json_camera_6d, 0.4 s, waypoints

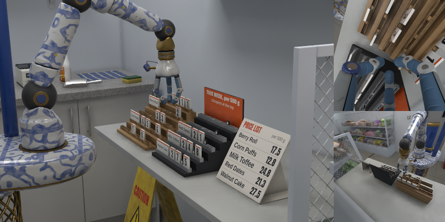R 9 -40 1838, 6 96 26, 89 -17 41, 22, tips 0 -19 146, 16 10 146, -16 10 146. Base. Camera 571, -2 -97 -24
{"arm": {"position": [0.009, -0.040, 1.838], "rotation": [-0.443, -0.203, 0.873, 0.894, -0.169, 0.414], "gripper": 0.022, "thumb": [0.000, -0.019, 0.146], "index": [0.016, 0.010, 0.146], "middle": [-0.016, 0.010, 0.146]}, "base": [0.000, 0.000, 0.000]}

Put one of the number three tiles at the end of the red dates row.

{"arm": {"position": [-0.010, -0.034, 1.879], "rotation": [-0.442, -0.211, 0.872, 0.895, -0.172, 0.412], "gripper": 0.022, "thumb": [0.000, -0.019, 0.146], "index": [0.016, 0.010, 0.146], "middle": [-0.017, 0.010, 0.146]}, "base": [0.000, 0.000, 0.000]}
